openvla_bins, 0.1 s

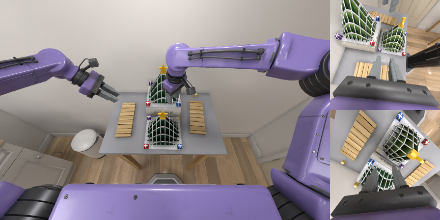R 38 -57 528, -2 53 85, -70 60 -39, 40. L -225 -60 497, 65 44 62, 0 82 -58, 24. Base. Head 0 54. Camera 1502, 0 -58 -81

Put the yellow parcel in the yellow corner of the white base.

139 123 142 129 136 141 108 128 128 128 128 128 128 65 128 128 128 128 128
